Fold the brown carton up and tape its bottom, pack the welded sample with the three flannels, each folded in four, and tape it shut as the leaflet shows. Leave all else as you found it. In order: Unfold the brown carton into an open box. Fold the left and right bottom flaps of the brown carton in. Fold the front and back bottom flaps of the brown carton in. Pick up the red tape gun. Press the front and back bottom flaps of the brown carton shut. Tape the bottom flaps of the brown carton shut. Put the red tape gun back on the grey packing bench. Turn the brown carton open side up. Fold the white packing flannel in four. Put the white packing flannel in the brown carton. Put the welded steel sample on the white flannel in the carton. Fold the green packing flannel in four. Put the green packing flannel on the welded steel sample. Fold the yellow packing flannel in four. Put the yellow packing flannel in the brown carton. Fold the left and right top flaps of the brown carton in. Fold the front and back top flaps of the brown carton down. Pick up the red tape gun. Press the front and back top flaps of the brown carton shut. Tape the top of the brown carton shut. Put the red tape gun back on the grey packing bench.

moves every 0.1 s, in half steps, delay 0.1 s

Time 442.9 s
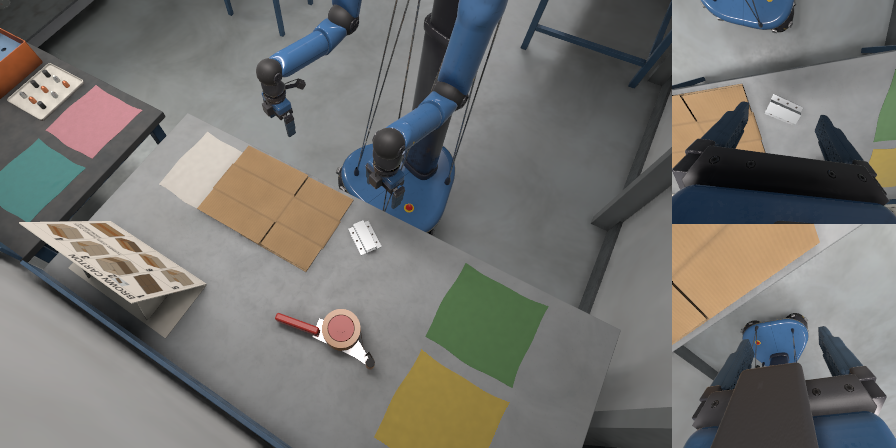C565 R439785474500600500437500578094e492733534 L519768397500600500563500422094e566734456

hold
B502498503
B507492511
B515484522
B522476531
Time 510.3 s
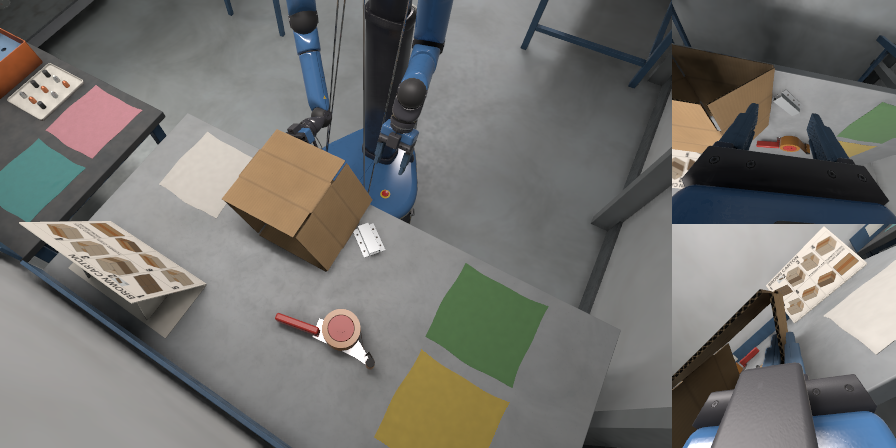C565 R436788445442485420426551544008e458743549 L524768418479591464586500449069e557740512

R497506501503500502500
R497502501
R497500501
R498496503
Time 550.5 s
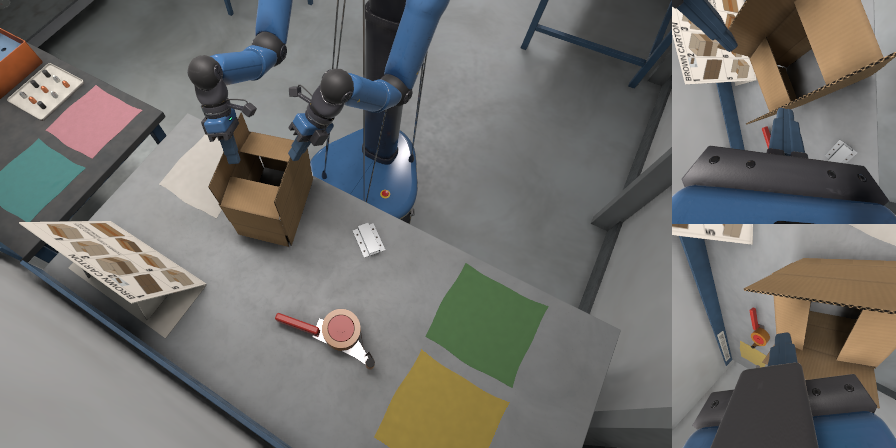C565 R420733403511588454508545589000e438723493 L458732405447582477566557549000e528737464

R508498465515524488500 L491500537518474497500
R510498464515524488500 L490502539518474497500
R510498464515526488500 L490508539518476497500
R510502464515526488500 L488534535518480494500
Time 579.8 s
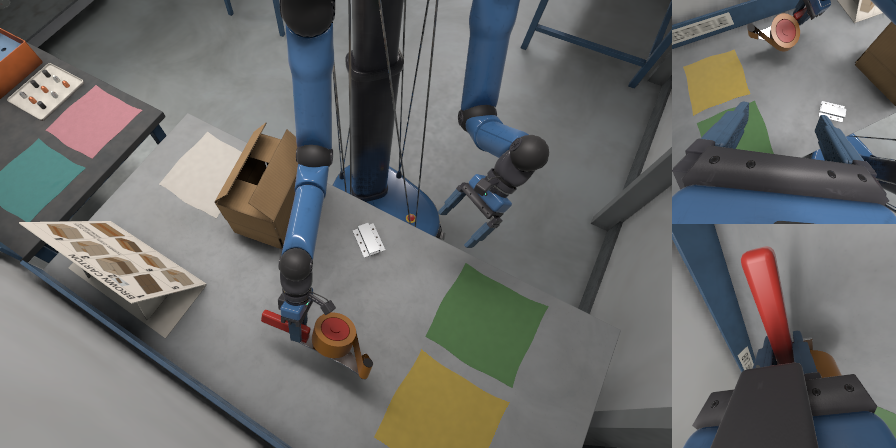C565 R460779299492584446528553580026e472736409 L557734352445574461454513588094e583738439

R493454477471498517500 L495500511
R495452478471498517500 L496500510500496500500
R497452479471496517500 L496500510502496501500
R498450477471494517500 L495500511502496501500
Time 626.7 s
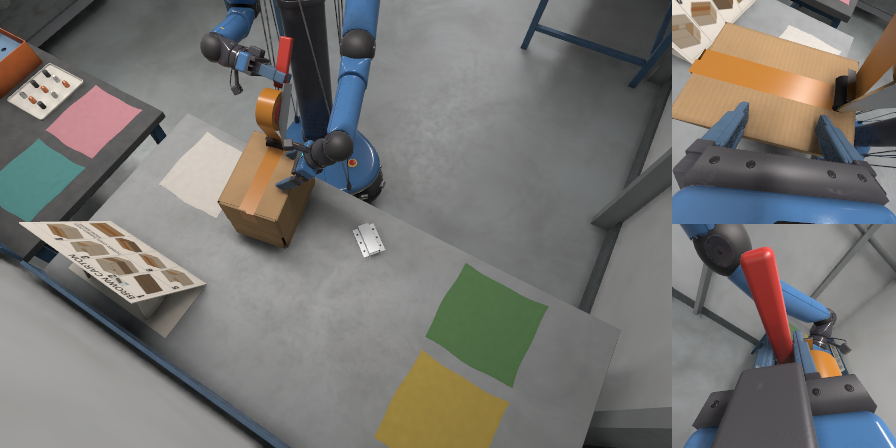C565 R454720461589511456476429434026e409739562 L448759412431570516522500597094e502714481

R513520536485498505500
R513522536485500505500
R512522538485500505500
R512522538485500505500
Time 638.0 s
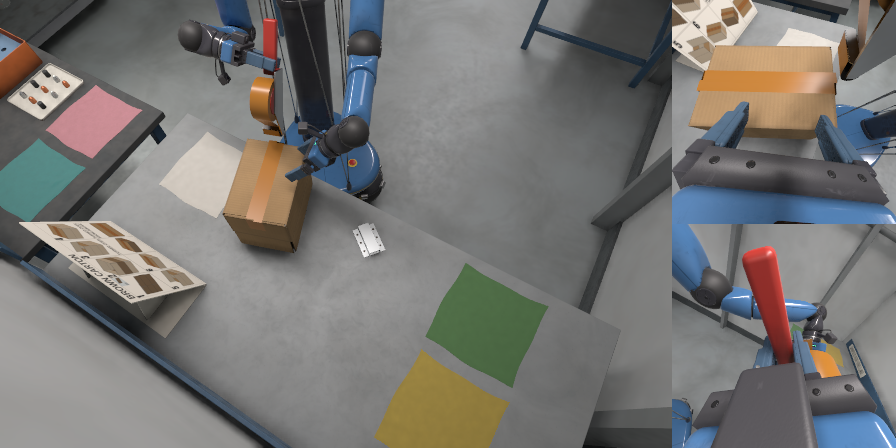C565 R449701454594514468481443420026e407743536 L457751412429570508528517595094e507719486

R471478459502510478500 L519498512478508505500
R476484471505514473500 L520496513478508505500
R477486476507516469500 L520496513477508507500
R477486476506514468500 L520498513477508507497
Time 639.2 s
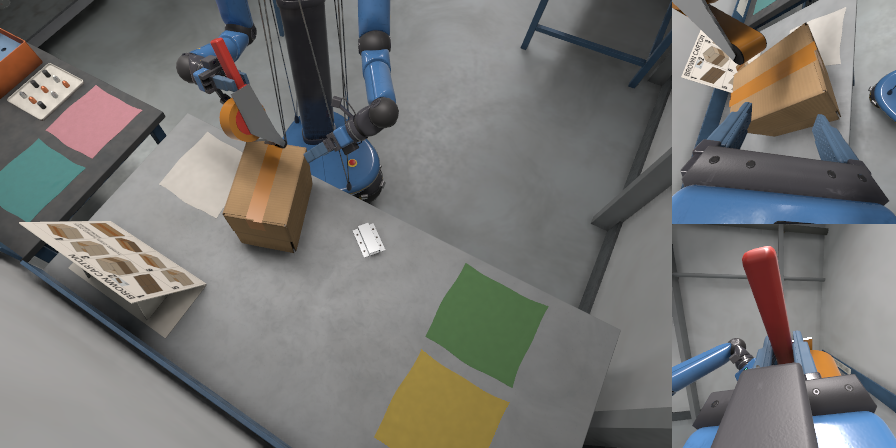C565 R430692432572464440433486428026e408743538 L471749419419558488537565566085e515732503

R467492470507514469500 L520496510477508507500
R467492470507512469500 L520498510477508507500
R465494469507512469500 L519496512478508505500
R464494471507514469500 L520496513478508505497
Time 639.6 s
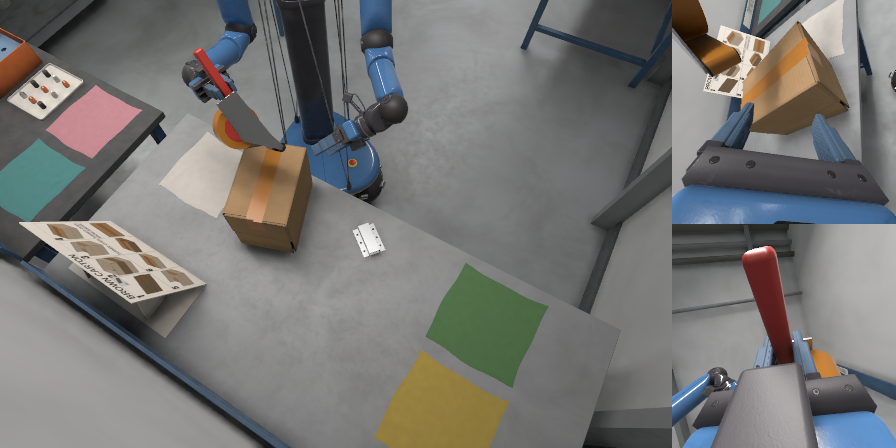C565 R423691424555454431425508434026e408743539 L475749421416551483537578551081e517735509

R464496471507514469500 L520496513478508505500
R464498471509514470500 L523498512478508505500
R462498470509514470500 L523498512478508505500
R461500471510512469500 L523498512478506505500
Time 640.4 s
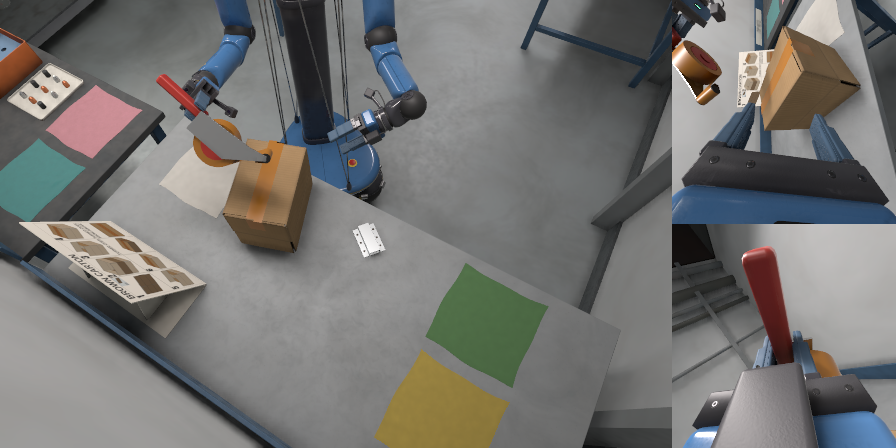C565 R405693410516450415427551455026e407743537 L486748426410538476534592517078e520738517

R460510473512514470500 L528502515476504504500
R460510473512512470500 L530502516476504504500
R459510475512512470500 L530502516477504502500
R458510476511512471500 L529504513477504502497
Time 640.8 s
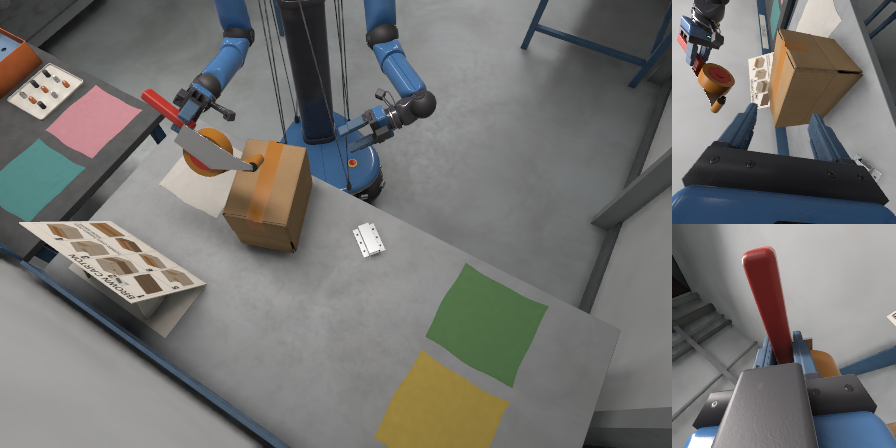C565 R396696404496457410437571469026e406743534 L492749430408530473532595498072e522739521

R460512477513512471500 L531504515477502502500
R460514477513512471500 L533506516477502502500
R462516479513510471500 L533506516476504504500
R463518480515510469500 L534506517476504504497
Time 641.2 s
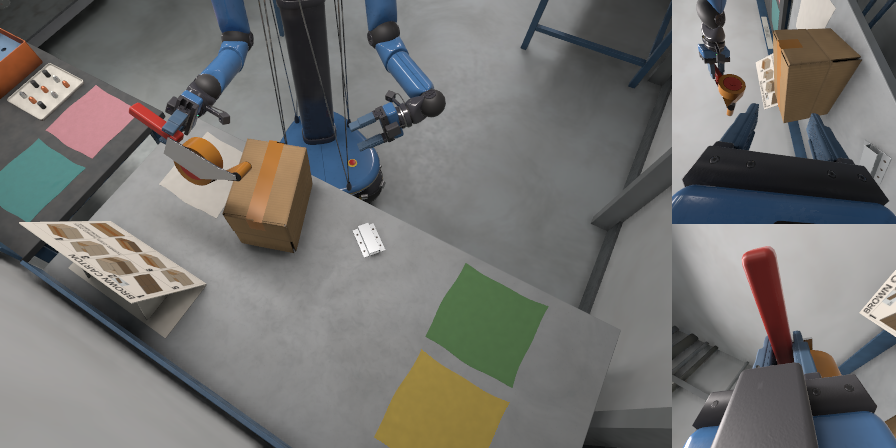C565 R387700398480470407452586483026e406743529 L499750433407523471530594481069e523740524

R465518481515510469500 L534504517476502501500
R467520482515510472500 L533506516476502501500
R467522484515510472500 L533506516477502502500
R471524487516510470500 L534504517476502504497
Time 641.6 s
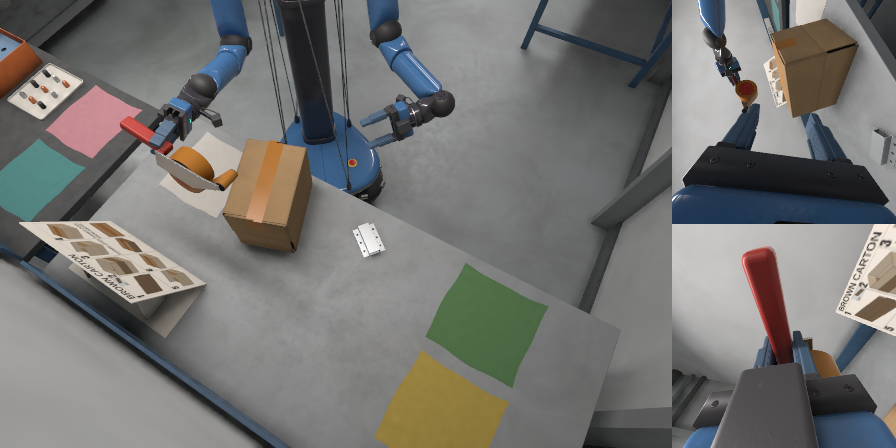C565 R379706393468488406471596498026e405743523 L507752436406516469527589463066e525740525

R475524487516510470500 L532504517476504501500
R479524489518508471500 L530506516476504501500
R482526491518506471500 L529506513476502501500
R485526493518506471500 L527506514477502500500
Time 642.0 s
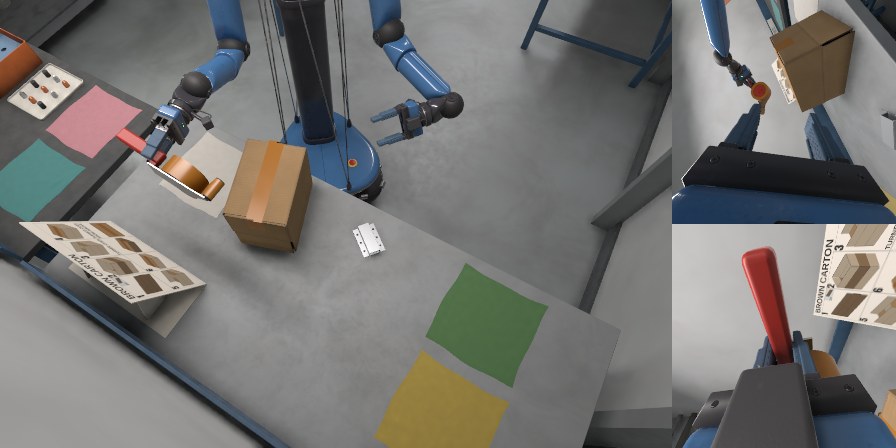C565 R374712390461509408493599513026e405742517 L514753439405508469525580446063e527740525

R487528494520504472500 L524506515477502500500
R489528498520504472500 L520506513475502499497
R493528500522502472500 L517506511476502497500
R497530501522502472500 L515506509477502495500
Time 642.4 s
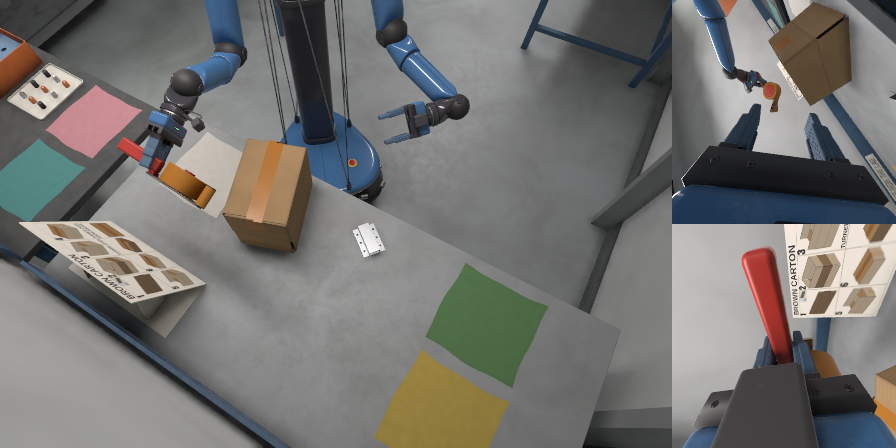C565 R372718389462529412511596527026e403740510 L519754442405503469524570433063e529739525

R499530502521502473500 L513506510477502495500
R502528504523500474500 L511508509477500495500
R506526506525498475500 L506508509476500492500
R506526506525498475500 L505506508476502492500
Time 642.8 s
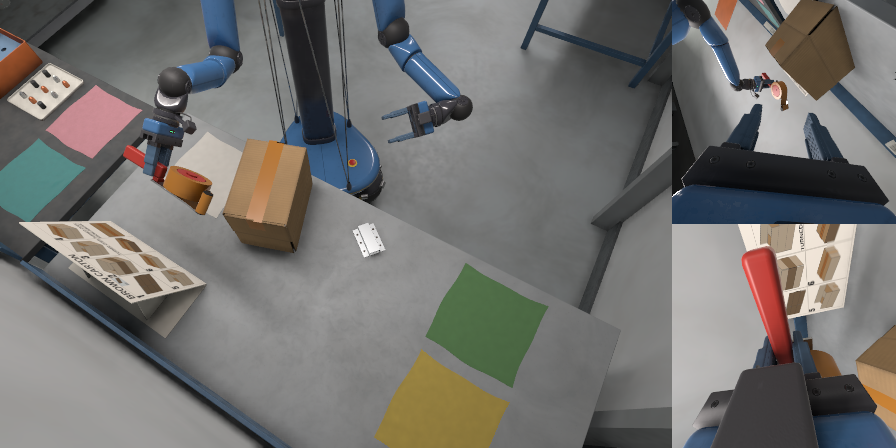C565 R371726389471555421531583546026e401738503 L522756444405501469526554420060e531739524

R507528507524496477500 L503506507478500494500
R509526508525496478500 L504508505478500494500
R510524511525496478500 L503508507476500492500
R510524511525496478500 L504506505476500492500
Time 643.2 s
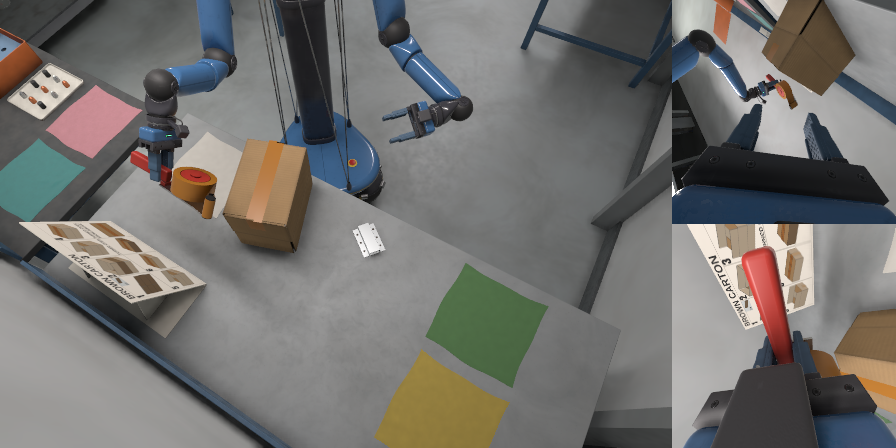C565 R373733391483573434541566563026e398735496 L523758445405501470528537412060e531739524

R511522512527494479500 L503508507476500492500
R511520512527494479500 L503506507476500492500
R510520511529494480500 L501506506476500492500
R510518511529494480500 L501508506476500492500
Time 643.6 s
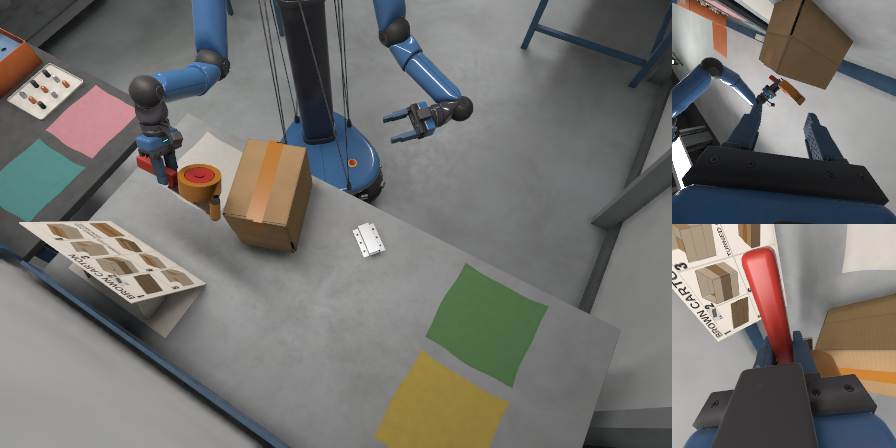C565 R375739393498587451546544577026e395730488 L523760446405501469530519406060e531739525

R510512511525494483500 L504506505481500493500
R509510512521496485500 L504504505483500494500
R506506509516496489500 L502504504486500496500
R506502506512498491500 L500504504490500496500
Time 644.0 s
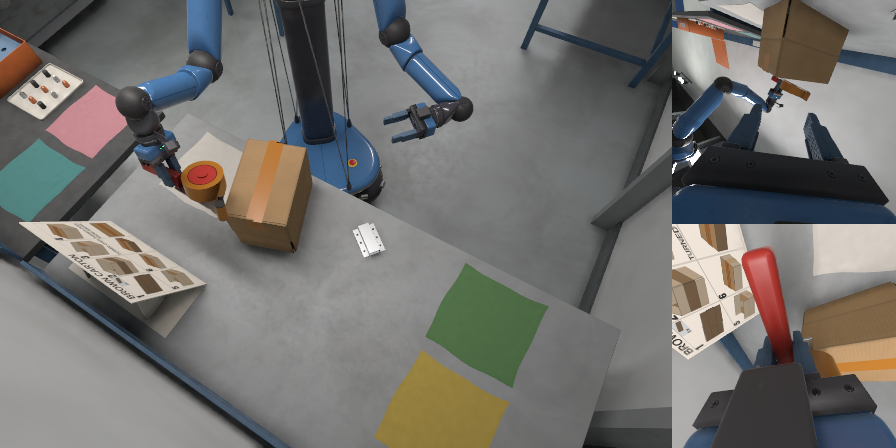C565 R377743395510595469547523585026e391725482 L524761447405501469531503405060e531739525

R504498505 L501500503
R501498503
R501498503499500497500
hold
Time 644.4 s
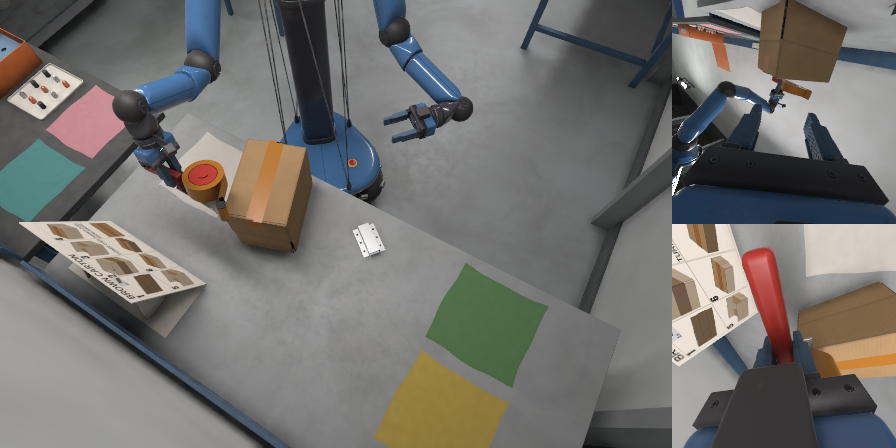C565 R378743396512596473547518587026e391724480 L524762447405501469531500405060e531739525

hold
R500496500498500496500 B501501500
B504502501
R502496501 B507504502
B510505502
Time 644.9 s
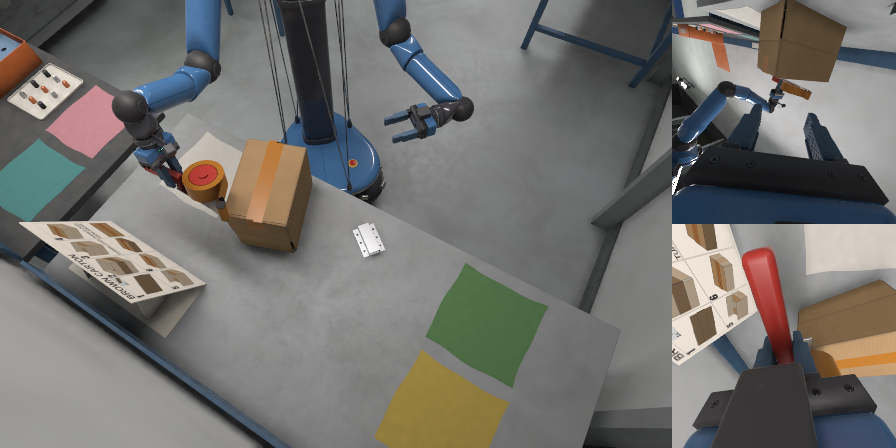C565 R379743395513595473547519586026e391724479 L525761446405501469531500405060e532739524

B513506502
B516508503
B518510504
B521511505
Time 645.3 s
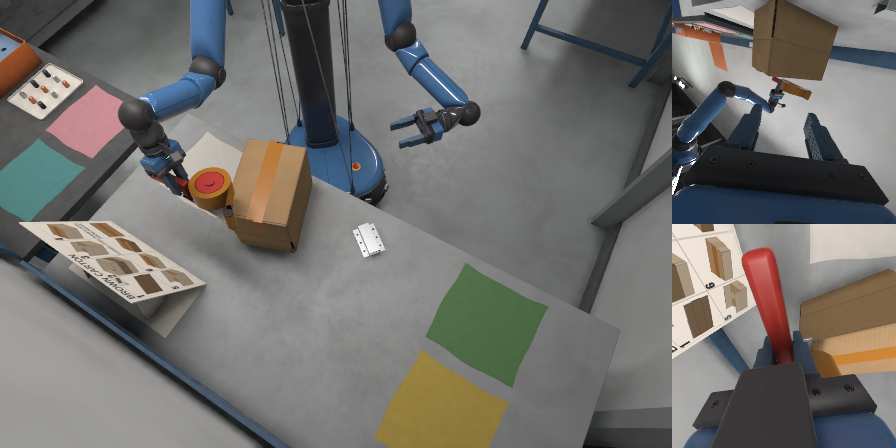C565 R384743388513595473546518587026e395724473 L530761441405501468532500405060e536739520

B523512505
B525513505
B527514506
B530515506
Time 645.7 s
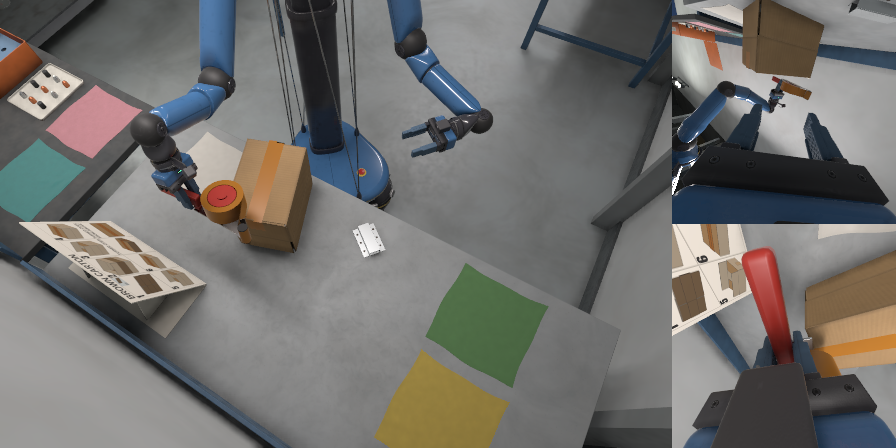C565 R394743377514595473544519588026e403724463 L539761432406501467533500406060e543739512

B531516506
B532516507
B533517507
B535518507
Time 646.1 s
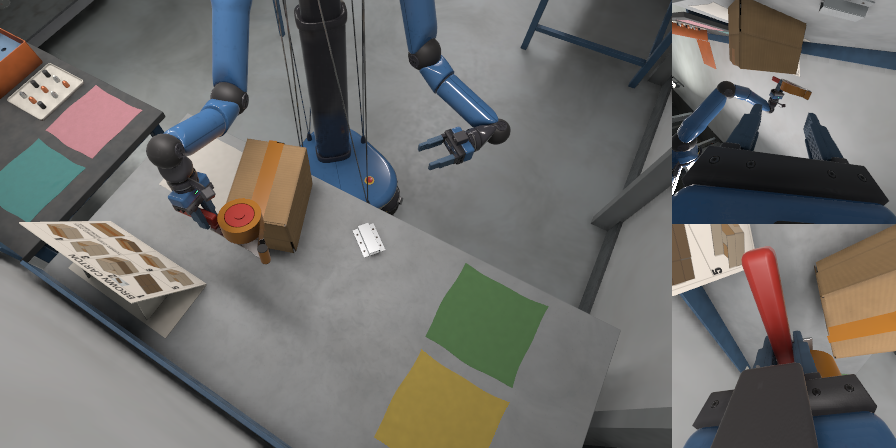C565 R407743363514595473543518589026e414724449 L550762421406501465535500406060e553739501

B536518507
B535518508
B535519508
B536519508
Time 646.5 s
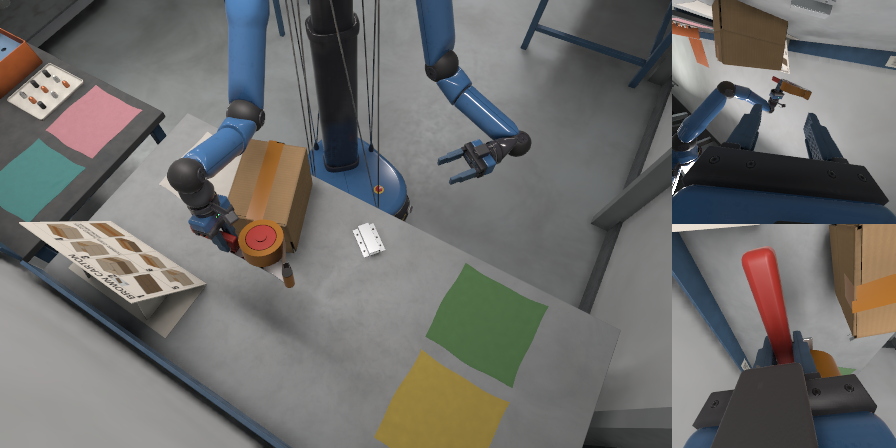C565 R420743349515595474541518589026e426724434 L562762410407501463537500407060e564739488

B536518507
B534518507
B534517507
B533517507
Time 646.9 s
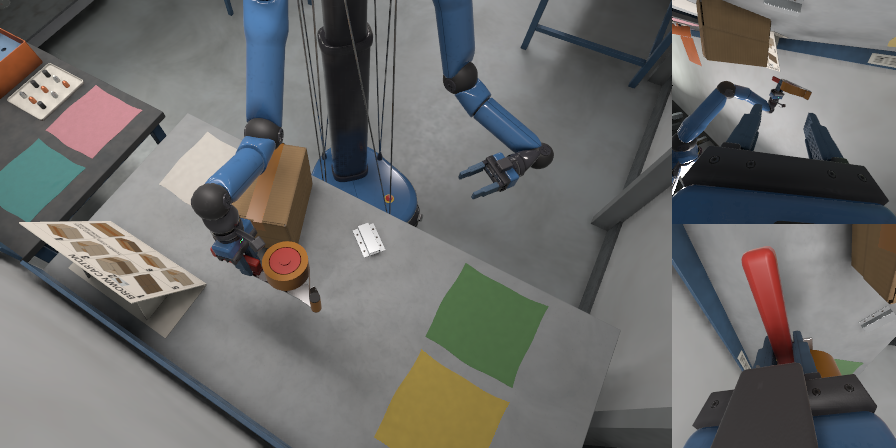C565 R437743331515595474539518590026e440724419 L577762396408501460540500408060e576739476

B531516507
B529515506
B528514506
B527514506
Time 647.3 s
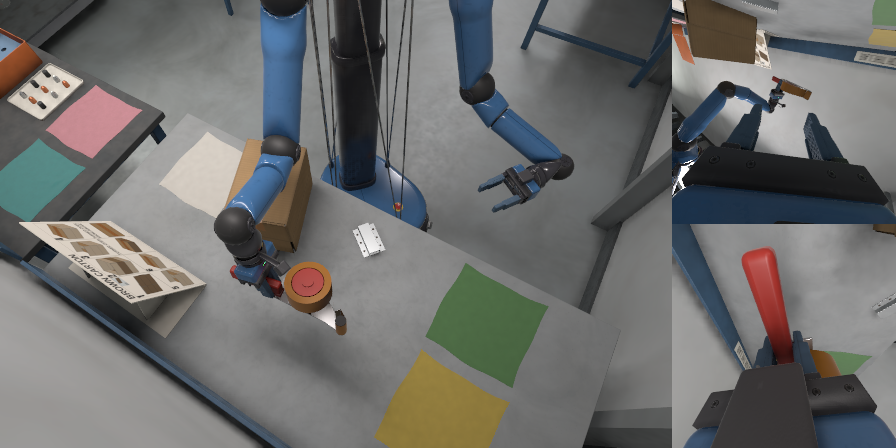C565 R450743318516595474537518591026e452724405 L589762386409501459541500409060e587739466

B524513505
B522511504
B519510504
L498498503 B517508504
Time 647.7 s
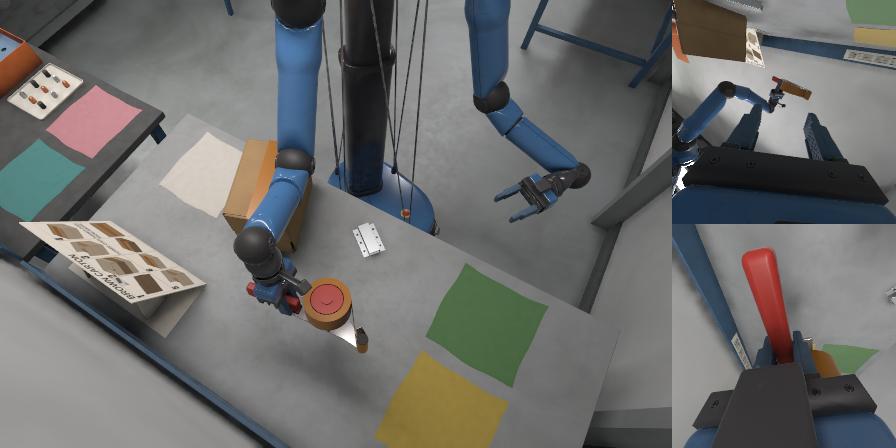C565 R461743308516595475535518592026e461724395 L599762378410501457543500410060e595739458

B513507503
B511506502
B508504501
B505502501
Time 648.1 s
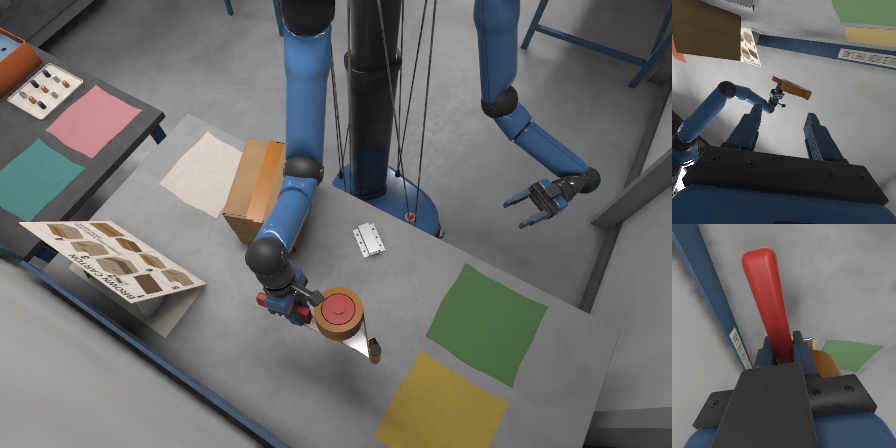C565 R466743304516595475535518592026e467724389 L604762375410501457543500410060e600739453

hold
hold
hold
hold
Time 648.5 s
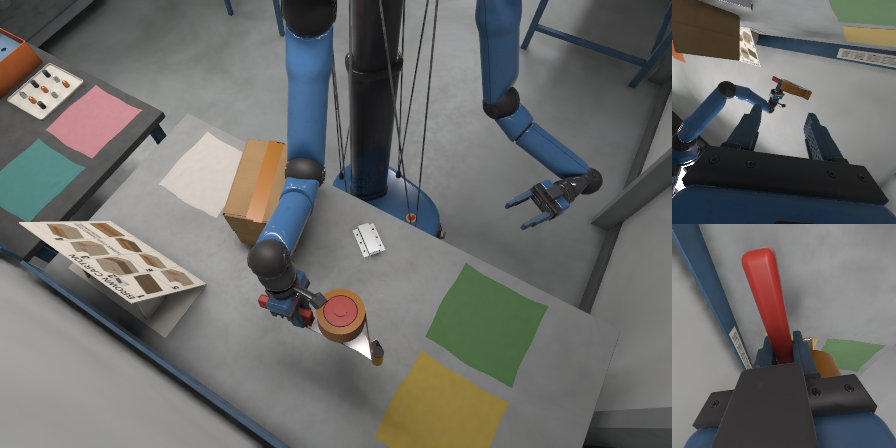C565 R467743303516595475534518592026e468724388 L605762374410501456544500410060e601739452

hold
hold
R501508503501500498500
R499520506504500498500
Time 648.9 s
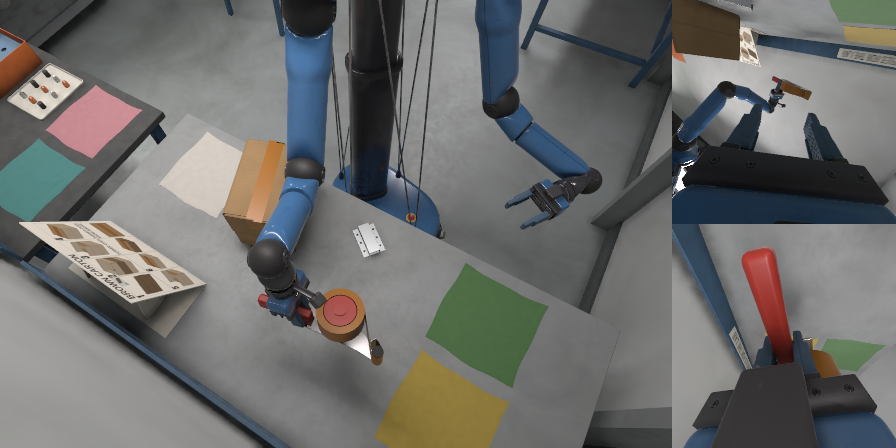C565 R467743303517595475534518592026e468724388 L605762374410501456544500410060e601739452

R497534508504500498500
R497546508506500499500
R496558510508500498500
R498564511508500498500
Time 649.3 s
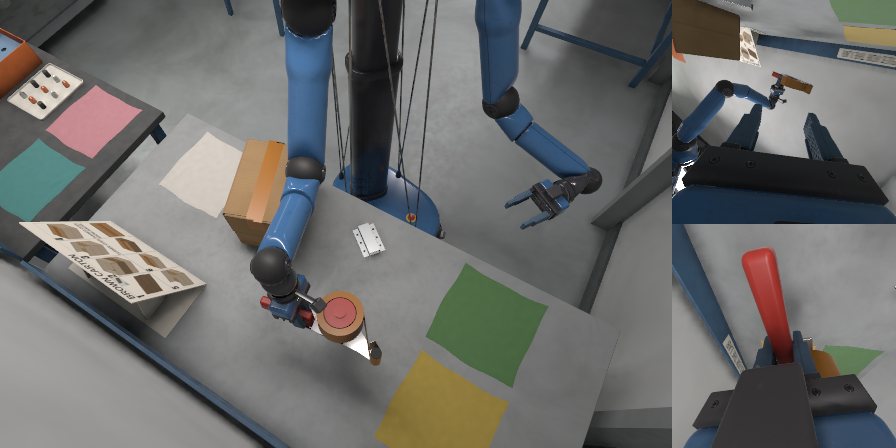C565 R466753304516596479534514593026e468725390 L604762374410501456544500410060e601739452

R498568511508500498500
R498568511509500496500
R497566512509500496500
R497566512508500498500
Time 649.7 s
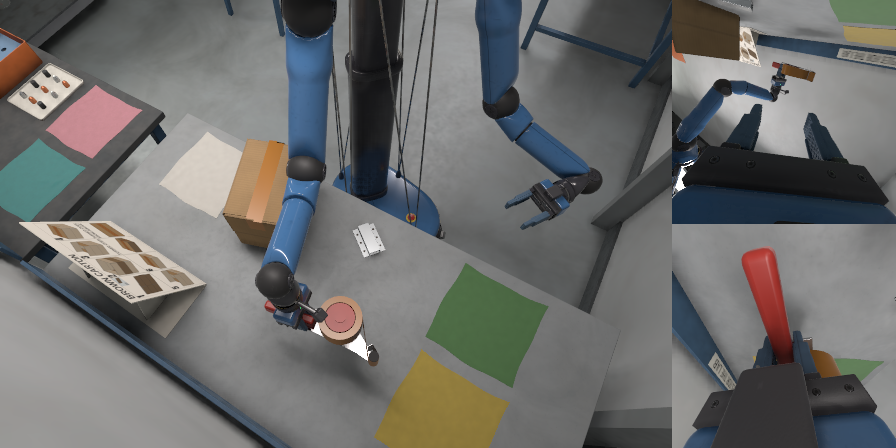C565 R466770306516598487535507594026e468727392 L605762374410501456544500410060e601739452

R498566511507500497500
R498566511507500497500
R497566508506500499500
R499566506504500498500
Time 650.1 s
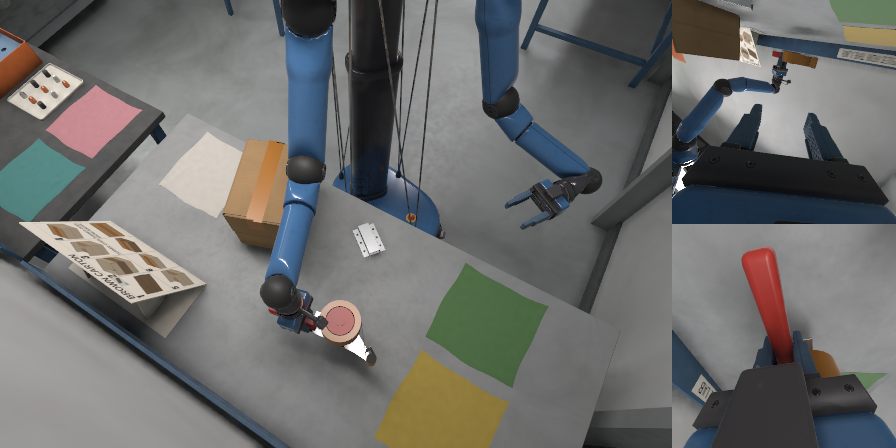C565 R465786308516598493535501594026e468727392 L604762374410501456544500410060e601739452

R500566504
R499566502
R499558502
R500548500
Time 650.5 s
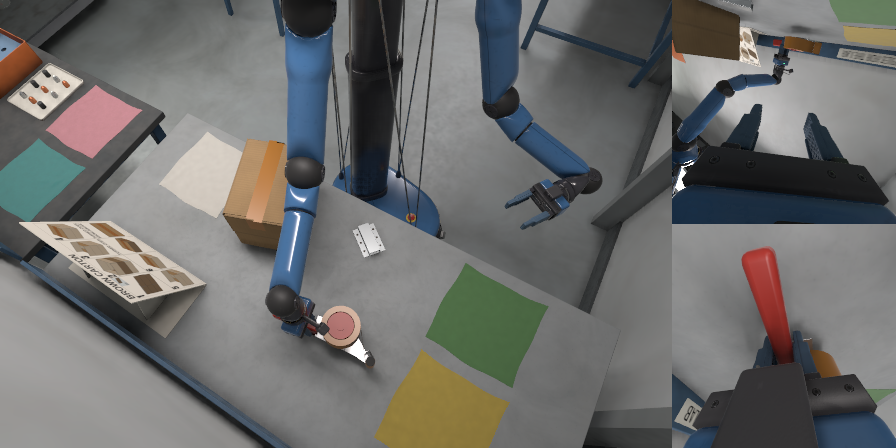C565 R465800309516598494535500594026e468725390 L605762374410501456544500410060e601739452

R500536500
R502524501
R500508500
R500498500
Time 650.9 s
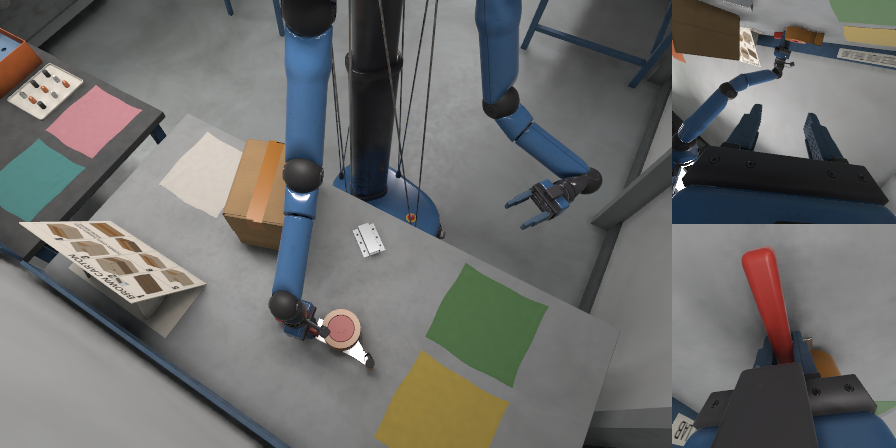C565 R465810309517598494535500594026e467722386 L604762374410501456544500410060e601739452

hold
R501496503501500498500
hold
hold
R502500501
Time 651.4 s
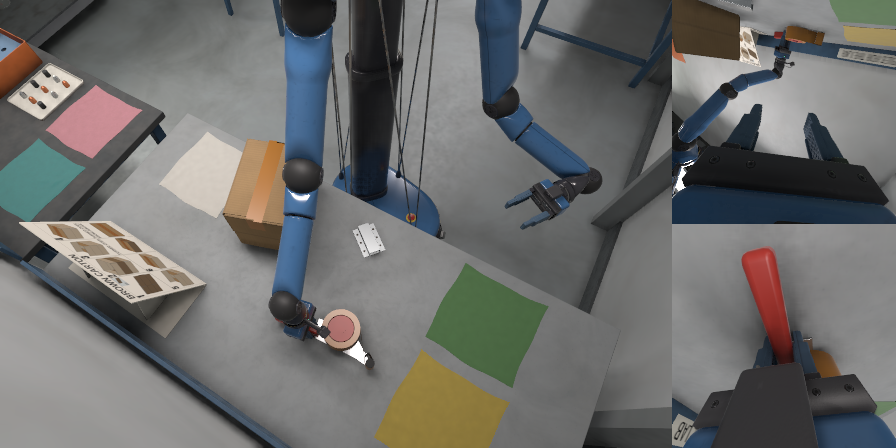C565 R465810309516598494535500594026e467722386 L604762374410501456544500410060e601739452

R502504501500500500522
hold
hold
hold
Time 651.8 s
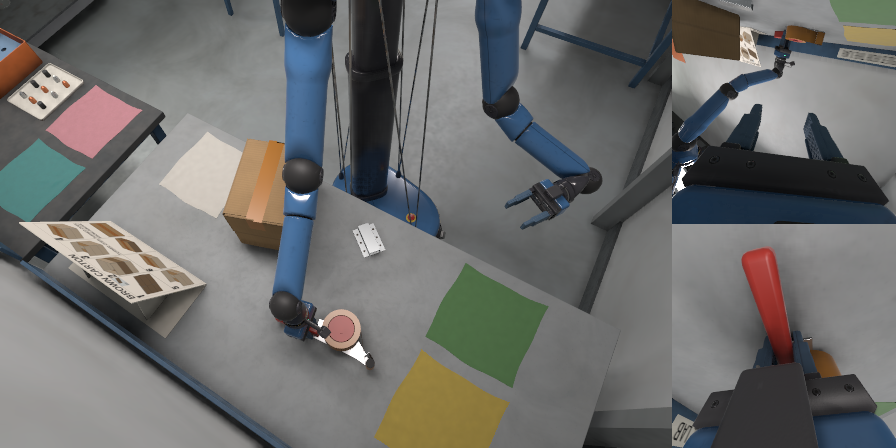C565 R465810309516598494535500594026e467722385 L604762374410501456544500410060e601739452

hold
hold
hold
hold
hold
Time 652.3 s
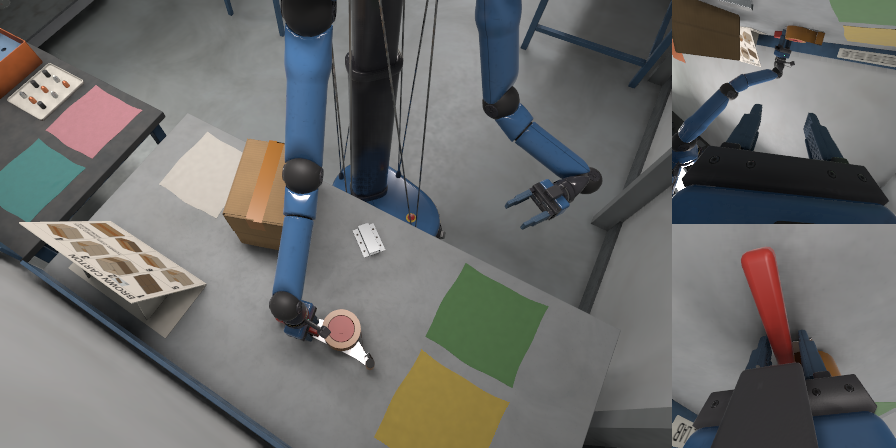C565 R465810309517598494535500594041e467722385 L605762374410501456544500410060e601739452

hold
R500496500
R500484500
R499470502
R499452502
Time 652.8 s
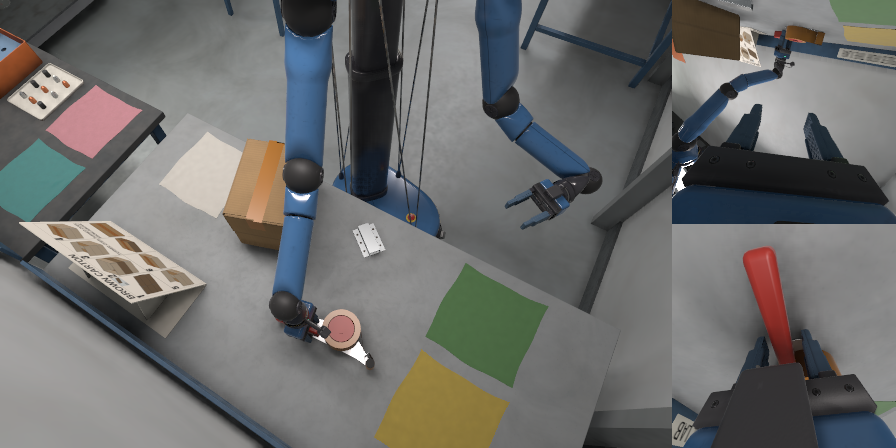C565 R465809309516598494535500594048e467722386 L605762374410501456544500410060e601739452

R500438500500500500511
R500434500
R502436501498498499500
R507450500490490496500
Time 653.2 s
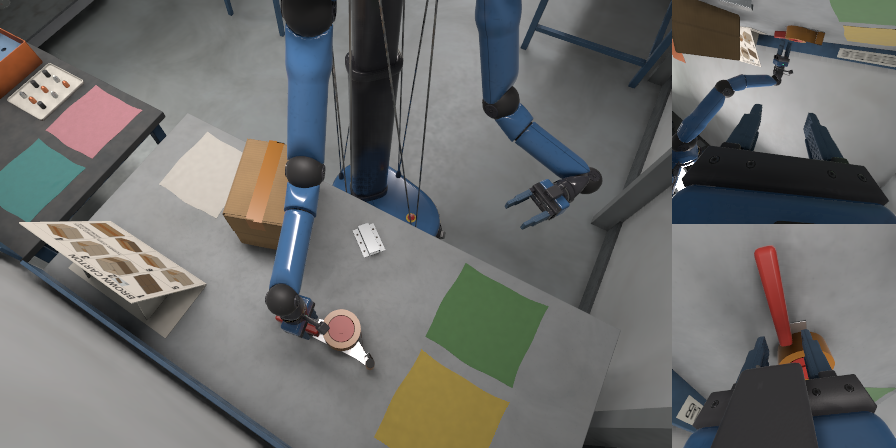C565 R465798309516598494535500594048e468726390 L605762374410501456544500410060e601739452

R513460498483478494500
R514462500481472493500
R514462500481470493500
R514464500481470493500
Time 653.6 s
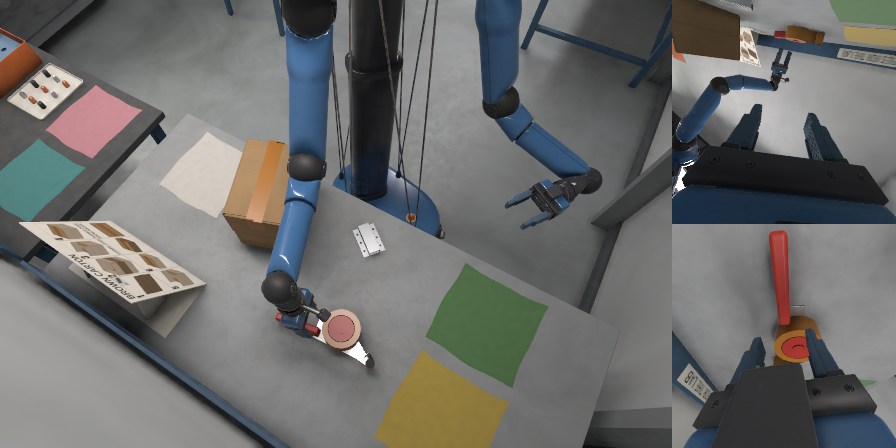C565 R467786309521597486521510597059e468729396 L605762374410501456544500410060e601739452

R516462501481470493500
R516462501480470495500
R516464501480470495500
R517464503480470495500
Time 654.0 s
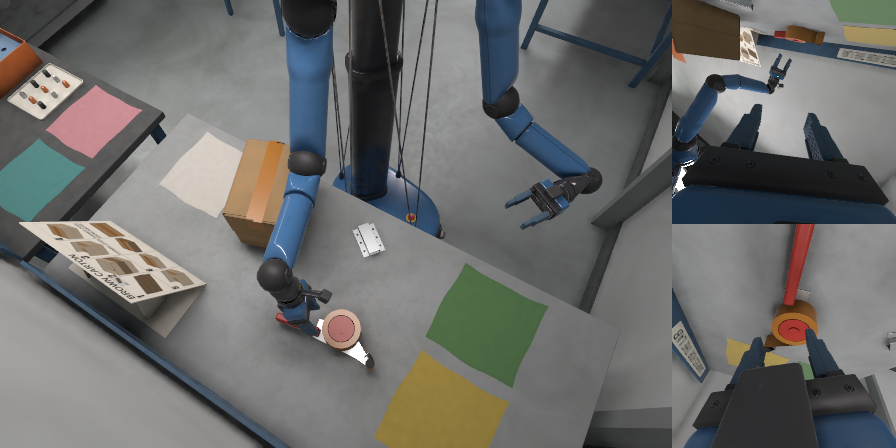C565 R470778309529593478502522597059e468732400 L605762374410501456544500410060e601739452

R517464503482470496500
R518464502480470497500
R518466502480470497500
R517466503480470497500
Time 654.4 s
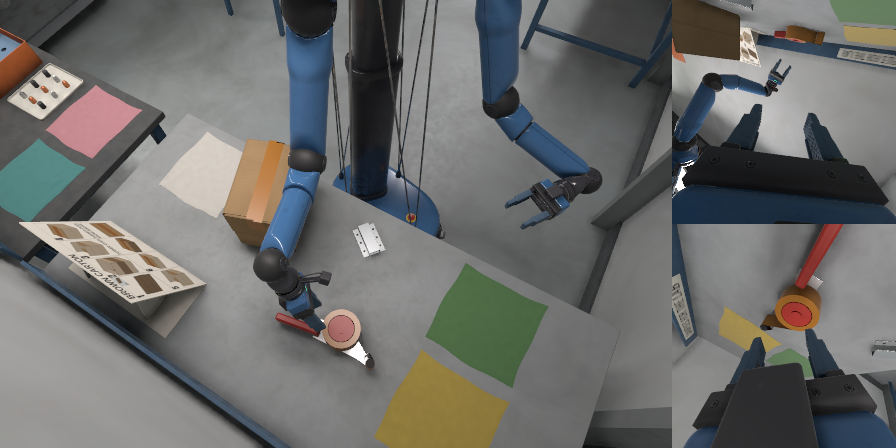C565 R475769309539588471478539589059e468733403 L605762374410501456544500410060e601739452

R517466503480470497500
R518468504480470497500
R520468505480470497500
R520470505479470499500
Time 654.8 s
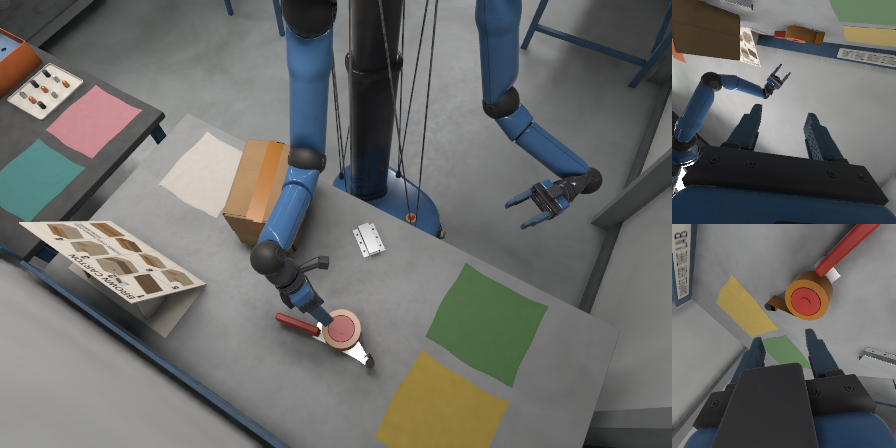C565 R479762310547582468459552575059e467734404 L605762374410501456544500410060e601739452

R520472505479470499500
R522472506480470497500
R522472506480470497500
R522474506479470499500
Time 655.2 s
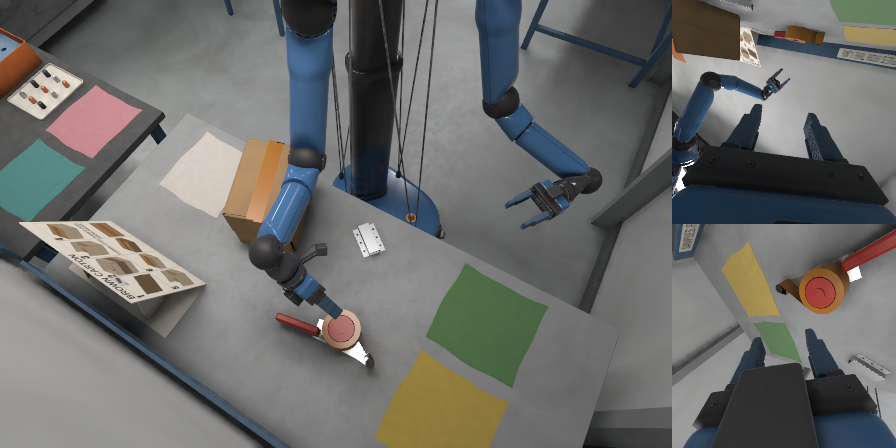C565 R483756311556577468445563554059e467734405 L605762374410501456544500410060e601739452

R521474508479470499500
R523476509480470497500
R523476509480470497500
R524478510479470499500
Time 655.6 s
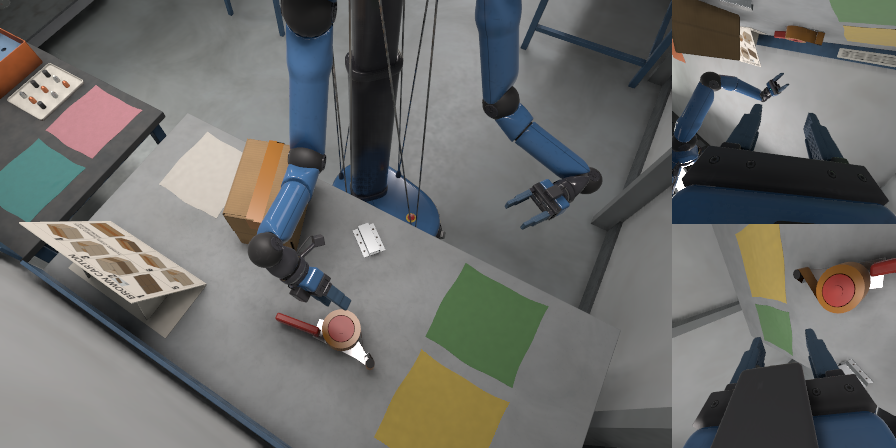C565 R488750313564571470435571529059e467734404 L605762374410501456544500410060e601739452

R524480510479472496500
R526480511479472496500
R526480511479470496500
R526480511479470496500
